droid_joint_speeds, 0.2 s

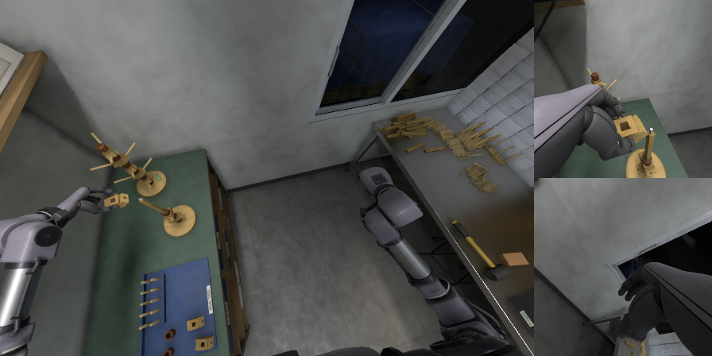R joints -20 40 130 0 -65 20, 418 -435 370, 19 -39 -90, 98 6 18, 43, tips 15 18 124, 23 76 125, 5 76 125, -11 40 66, -27 38 59. L joints 3 58 104 65 -56 33, 525 458 401, 11 -46 -88, -97 -22 0, 29, tips 14 -24 124, 22 -68 126, 5 -68 125, -12 -43 55, -28 -41 51. Torso joints 742. Base. Camera 221 -13 985, 43 -9 -90, -21 -98 0

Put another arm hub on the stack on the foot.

[0.00, -0.01, 0.00, 0.00, 0.00, -0.01, 0.55, 0.000, 0.000, 0.000, 0.000, 0.000, 0.000, 0.000, 0.000, 0.000, 0.000, 0.000, 0.000, 0.000, 0.000, 0.000, 0.16, -0.36, 0.14, -0.36, -0.30, 0.13, 0.85, 0.000, 0.000, 0.000, 0.000, 0.000, 0.000, 0.000, 0.000, 0.000, 0.000, 0.000, 0.000, 0.000, 0.000, 0.000, 0.000, 0.000, 0.000, 0.00]
